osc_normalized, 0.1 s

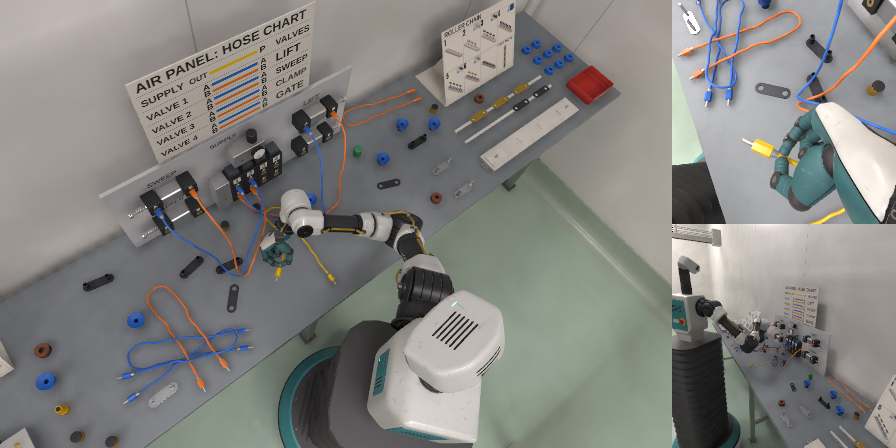R 362 -287 1007, -43 44 -78, 89 9 -44, 0, tips 19 35 106, 19 50 108, 6 45 63, -10 43 56, -22 42 51. Base. Camera 245 167 2301, -1 -44 -90, -97 -21 11

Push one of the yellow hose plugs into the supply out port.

[0.074, 0.000, 0.043, 0.023, 0.051, -0.144, 1.00, 0.000, 0.000, 0.000, 0.000, 0.000, 0.000, 0.000, 0.000, 0.000, 0.000, 0.000, 0.000, 0.000, 0.000, 0.000, 0.000, 0.000, 0.000]
